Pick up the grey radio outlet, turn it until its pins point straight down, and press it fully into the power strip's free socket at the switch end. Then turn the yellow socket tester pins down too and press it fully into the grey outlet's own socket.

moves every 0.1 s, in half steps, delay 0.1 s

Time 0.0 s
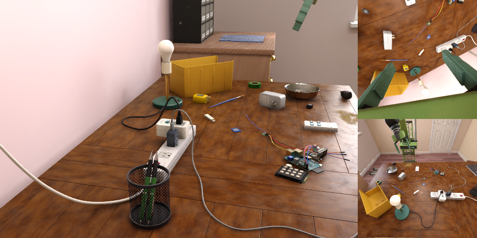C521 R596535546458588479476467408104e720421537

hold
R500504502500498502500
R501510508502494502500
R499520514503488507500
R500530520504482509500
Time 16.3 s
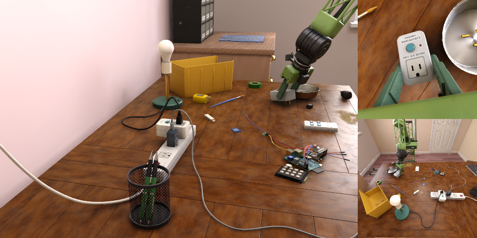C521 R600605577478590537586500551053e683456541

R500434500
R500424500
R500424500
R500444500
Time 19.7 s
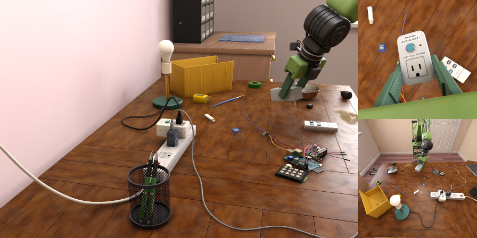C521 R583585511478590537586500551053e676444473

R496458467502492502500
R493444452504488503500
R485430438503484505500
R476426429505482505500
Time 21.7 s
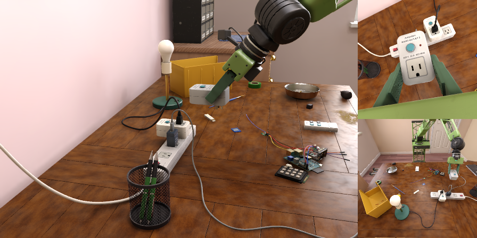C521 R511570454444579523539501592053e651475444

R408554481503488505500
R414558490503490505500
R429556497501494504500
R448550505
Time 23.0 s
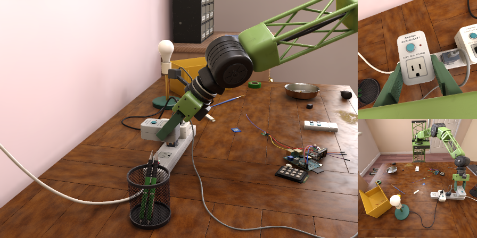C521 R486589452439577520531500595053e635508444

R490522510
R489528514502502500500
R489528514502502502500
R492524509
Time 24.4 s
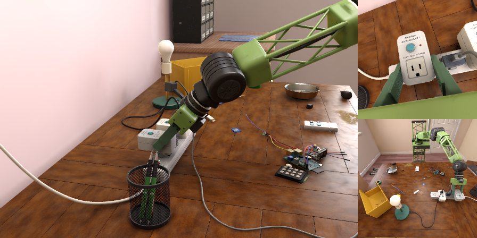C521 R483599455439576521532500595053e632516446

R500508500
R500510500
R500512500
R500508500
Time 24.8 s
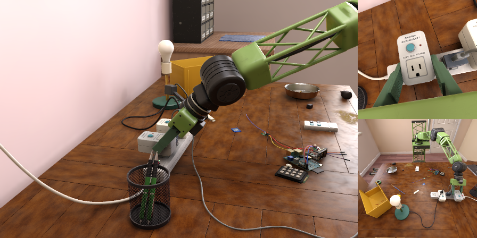C521 R483600455438576521531500595053e632517446

hold
R500506500
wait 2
R500512500
R500520500
R500524500
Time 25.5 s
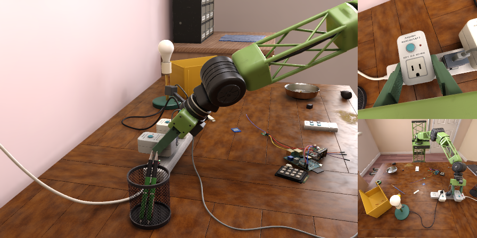C521 R483601455438576521531500595053e632518446

R500524500
R500530500498500498500
R500534500
R500538500
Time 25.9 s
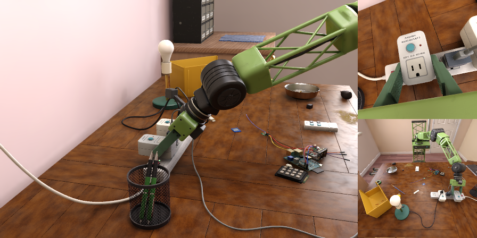C521 R483603455438576521532500595053e632519446

R500538500
hold
hold
R500528500
R500518500
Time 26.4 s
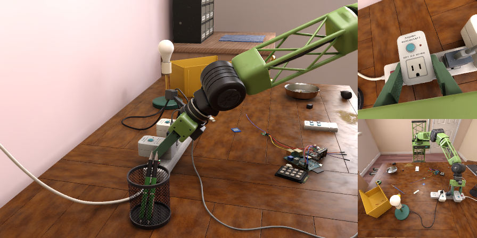C521 R483603455438576520531500595053e632519446

R500506500
R500498500
R500496500
hold
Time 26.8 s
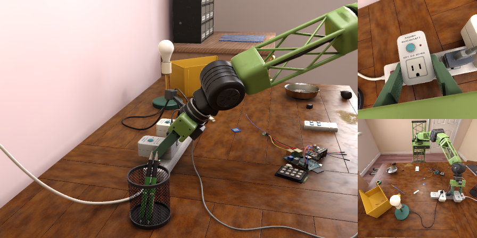C521 R483603455439576520531500595053e632519446

hold
hold
R500498500
R500502500502500500510
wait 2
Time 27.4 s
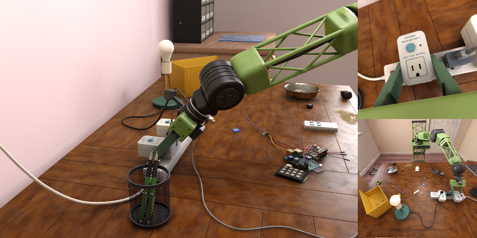C521 R483603455439576521532499595059e632519445

hold
hold
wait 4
R502502500
hold
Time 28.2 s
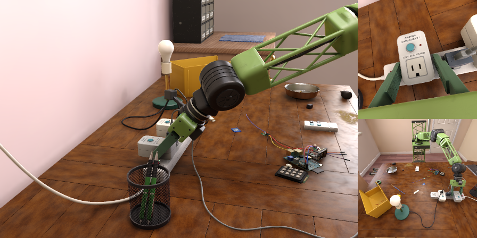C521 R483603455439576521532499595063e632519446

hold
hold
R502488498
R507474497
R515450495
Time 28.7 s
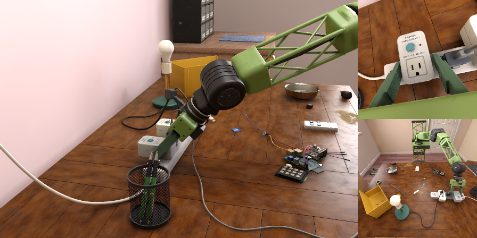C521 R484601455439576521532499595063e632516445

R526434493
R536418492
R543416496
R551428509
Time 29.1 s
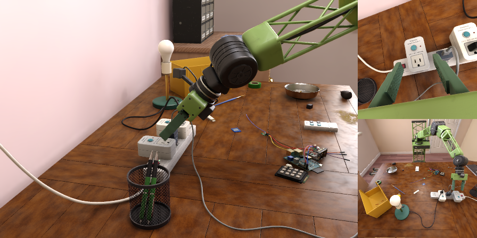C521 R491585454439576521532499595063e639498445

R558442529498502498500
R559466555
R560482574498502498500
R560492586498502498500
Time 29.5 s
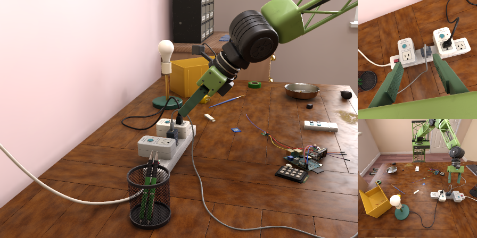C521 R504576464440577521533500595063e647480451

R556494592498504498500
R554498595
R549502596499502496495
R547504598499502496500
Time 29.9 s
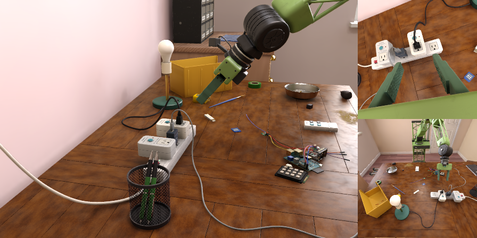C521 R515575485441578521534500594063e654470463

R543506599500504498500
R539508601500504498500
R534508602
R530512603498502498500
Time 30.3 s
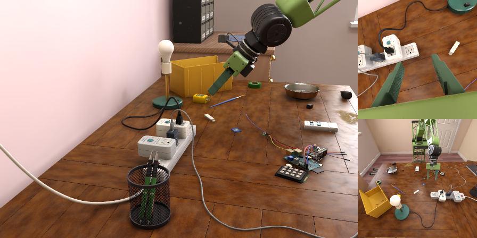C521 R524577507443579522536500593058e658467476

R526512604498504498500
R521516606499504496500
R517516605
R513520606500502498500
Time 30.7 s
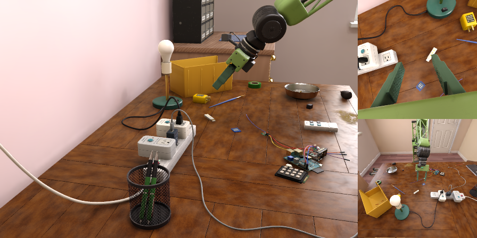C521 R529580529445580523538500592058e659469489

R511524606500504498500
R505524607
R501524606498502498500
R499526606498502498500
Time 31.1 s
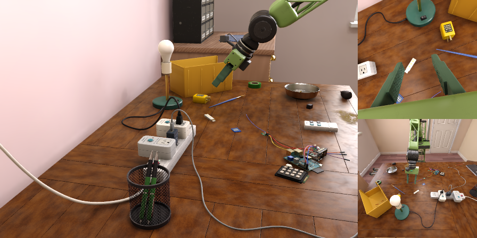C521 R530585553447581523540500592058e658477503

R495528603500504500500
R490532598500504500500
R486536589
R483540572
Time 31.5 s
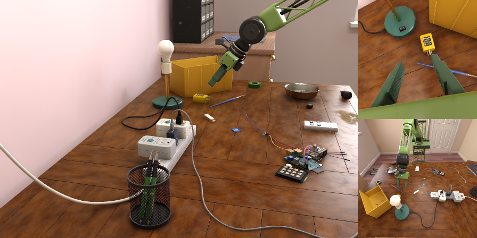C521 R528591571448582524542500591058e657486513

R482536552500502500500
R482530529
R489522514
R495510505
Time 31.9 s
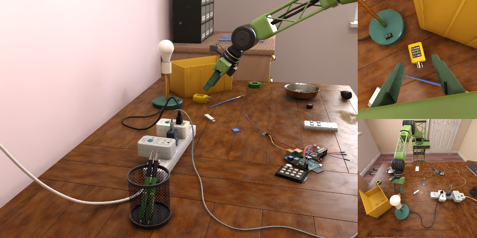C521 R525599581448582524543500590058e653501520

hold
hold
R500500498
hold
hold
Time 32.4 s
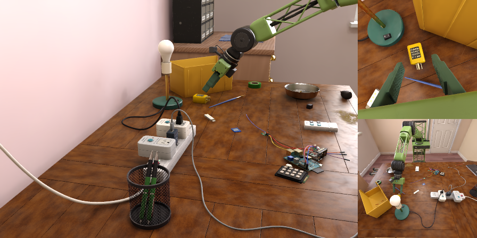C521 R525599581448582524543500590058e653501521

hold
R498498500
hold
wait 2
R496508501
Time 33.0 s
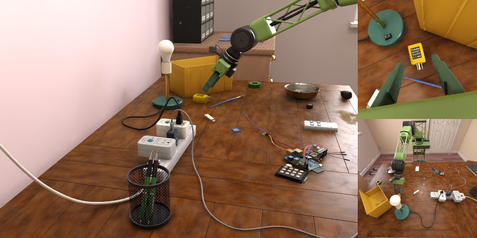C521 R524599581448582524543500590058e653501520

R489518502
R479534506
R474542509
R472546511
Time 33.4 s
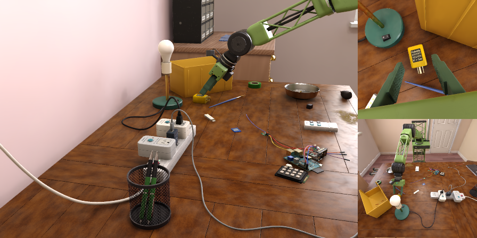C521 R520605583448582524543500590058e650510521

R475538512
R480530509
R489520506
R495508503
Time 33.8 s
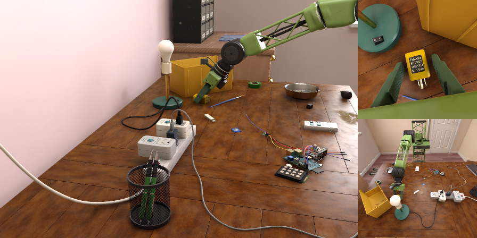C521 R516612584448582524543500590058e647520523

R498502502
hold
R500500500500498500460
R500498500500498500460
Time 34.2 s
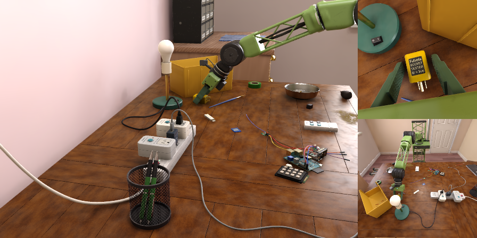C521 R516612585448582524543500590058e647521523

R500498500500500500460
R500500500500500500460
R500500500500500500490
R500500500500500500490
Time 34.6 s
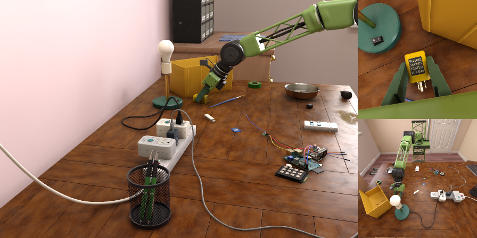C521 R516612585448582524542500591037e647521523

R500500500500500500490
hold
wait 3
R502490498
R505478497500498500500
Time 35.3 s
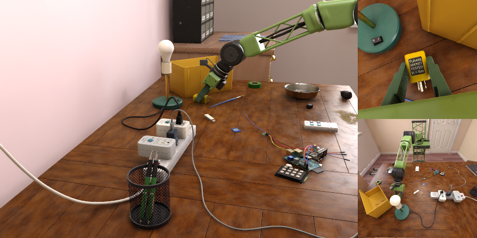C521 R516612585448582524542500591037e647520523

R516468489500492500500
R528468479500486498500
R545468464500478500500
R557476454500472500500
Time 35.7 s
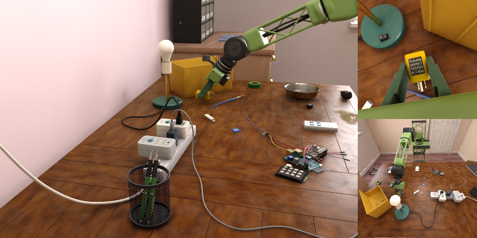C521 R520606581446582520535500594037e652506522

R564484453500470500500
R564494453498470498500
R564496453498470498500
R564496451498468498500
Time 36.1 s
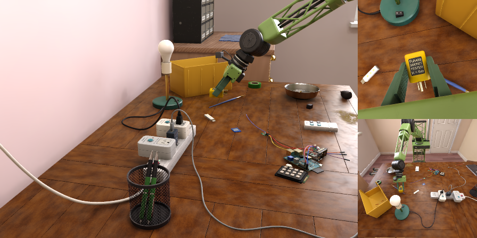C521 R534603571443582508514500599037e659489521

R566498451498468500500
R569502447498466500500
R573502444500464500500
R576502441500462498500
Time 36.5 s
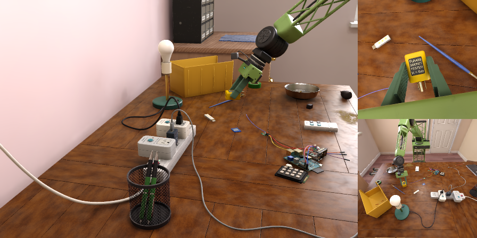C521 R549602560443582494490500599037e666478521

R580504441498462498500
R580508441498462500500
R579510443498462500500
R570512450498468498500
